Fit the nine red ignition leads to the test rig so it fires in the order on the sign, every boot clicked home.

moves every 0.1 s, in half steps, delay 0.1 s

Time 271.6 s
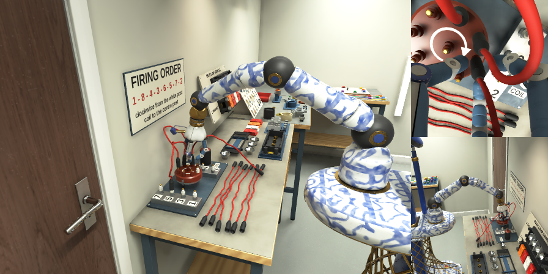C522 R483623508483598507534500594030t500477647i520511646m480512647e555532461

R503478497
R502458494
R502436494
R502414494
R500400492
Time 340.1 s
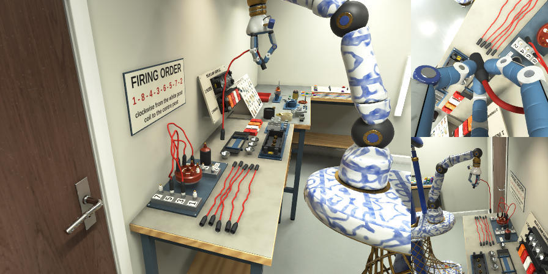C522 R551526502512599497404512526010t500488645i512508646m490507646e601496458

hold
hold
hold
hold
Rt501523485i463481466
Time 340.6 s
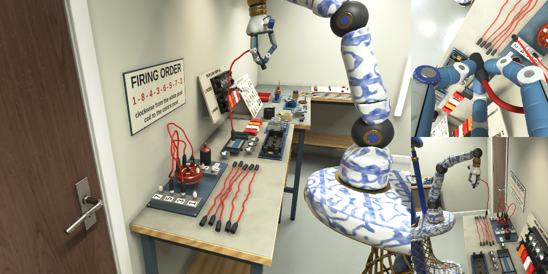C522 R551526502512599497404512526010t500488645i512508646m490507646e601496458

hold
hold
hold
hold
hold
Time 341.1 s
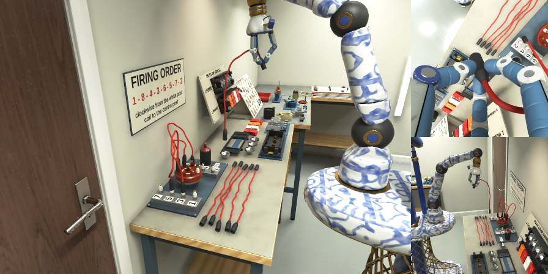C522 R551526502512599497404512526010t500488645i512507645m490507646e601496458

hold
hold
hold
hold
hold
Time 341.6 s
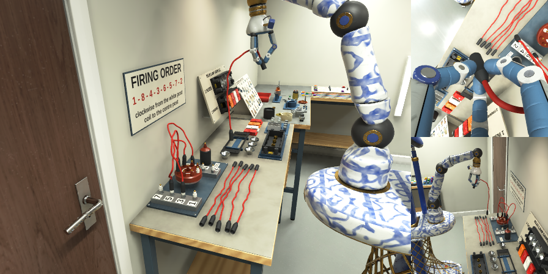C522 R551526502512599497404512526010t500488645i512507645m490507646e601496458

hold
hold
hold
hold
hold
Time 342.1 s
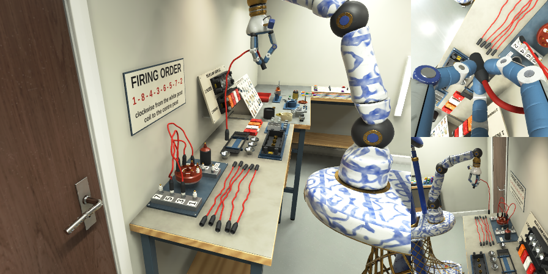C522 R551526502512599497404512526010t500488645i512507645m490507646e601496458

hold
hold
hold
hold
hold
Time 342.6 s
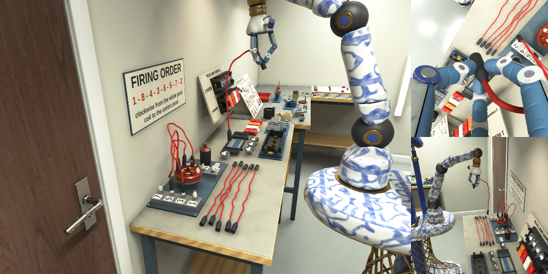C522 R551526502512599497404512526010t500488645i512507645m490507646e601496458

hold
Rt501523486
hold
hold
hold
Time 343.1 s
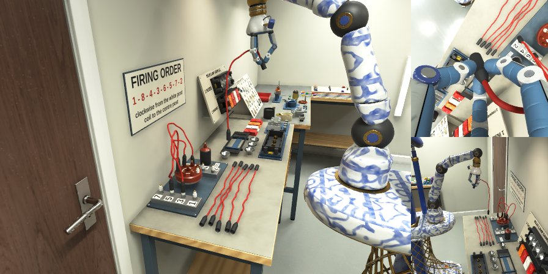C522 R551526502512599497404512526010t500488645i512507645m490507646e601496458

hold
hold
hold
hold
hold
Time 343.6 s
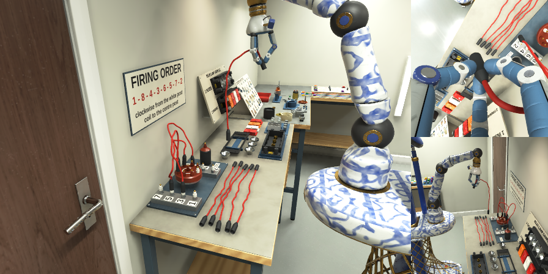C522 R551526502512599497404512526010t500488645i512507645m490507646e601496458

hold
hold
hold
hold
hold
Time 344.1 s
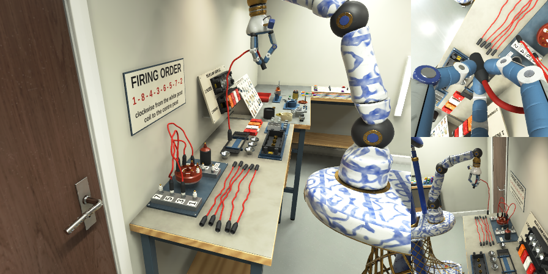C522 R551526502512599497404512526010t500488645i512507645m490507646e601496458

hold
hold
hold
hold
R500504500500506500500
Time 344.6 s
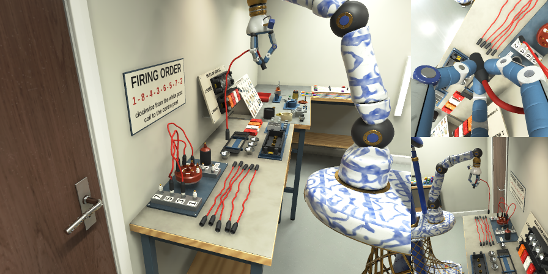C522 R551526502512599497404512526010t500488645i512507645m490507646e601496458

R501508498500512500500
R502516499501520498500
R505522497499528498500
R505528497498534499500
R505530497498538499500
